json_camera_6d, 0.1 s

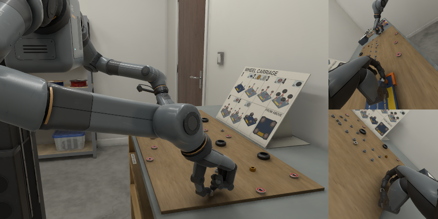R 113 198 578, 0 97 24, 88 -11 45, 0, tips 17 33 107, 25 57 109, 6 44 69, -13 41 61. L 2 64 1057, 3 98 17, -45 -14 88, 3, tips 17 -32 107, 25 -57 109, 6 -45 64, -14 -43 56. Base. Camera 1243, 0 -97 -23
{"right": {"position": [0.113, 0.198, 0.578], "rotation": [-0.469, -0.209, 0.858, 0.883, -0.114, 0.455], "gripper": 0.000, "thumb": [0.017, 0.033, 0.107], "index": [0.025, 0.057, 0.109], "middle": [0.006, 0.044, 0.069], "ring": [-0.013, 0.041, 0.061]}, "left": {"position": [0.002, 0.064, 1.057], "rotation": [-0.894, 0.099, -0.437, -0.447, -0.142, 0.883], "gripper": 0.003, "thumb": [0.017, -0.032, 0.107], "index": [0.025, -0.057, 0.109], "middle": [0.006, -0.045, 0.064], "ring": [-0.014, -0.043, 0.056]}, "base": [0.000, 0.000, 0.000]}

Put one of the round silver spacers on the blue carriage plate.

{"right": {"position": [0.113, 0.176, 0.576], "rotation": [-0.476, -0.208, 0.854, 0.879, -0.116, 0.462], "gripper": 0.000, "thumb": [0.018, 0.039, 0.105], "index": [0.024, 0.051, 0.107], "middle": [0.006, 0.044, 0.067], "ring": [-0.013, 0.041, 0.059]}, "left": {"position": [0.003, 0.072, 1.059], "rotation": [-0.894, 0.101, -0.437, -0.447, -0.143, 0.883], "gripper": 0.000, "thumb": [0.017, -0.033, 0.107], "index": [0.025, -0.055, 0.108], "middle": [0.006, -0.045, 0.064], "ring": [-0.013, -0.043, 0.056]}, "base": [0.000, 0.000, 0.000]}
